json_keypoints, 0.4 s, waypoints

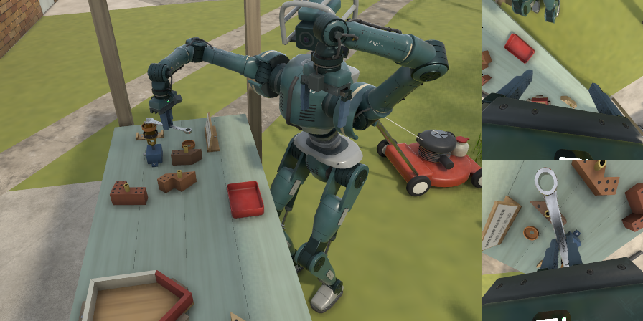R 470 -322 179, 0 1 -100, 93 38 0, 17. L 355 311 434, 0 0 -100, 0 100 0, 110. Base. Camera 1059 878 919, -50 -65 -57, -77 63 -4
{"right": {"points": [470.3, -322.8, 299.3, 453.1, -329.0, 179.2, 487.5, -315.0, 179.3]}, "left": {"points": [354.9, 311.4, 554.0, 354.9, 376.3, 434.0, 354.9, 246.3, 434.1]}, "base": [0.0, 0.0, 0.000]}

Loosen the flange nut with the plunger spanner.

{"right": {"points": [456.5, -331.3, 299.3, 448.6, -337.4, 179.3, 465.5, -326.3, 179.3]}, "left": {"points": [355.4, 310.8, 555.1, 355.3, 375.7, 435.0, 355.4, 245.7, 435.1]}}
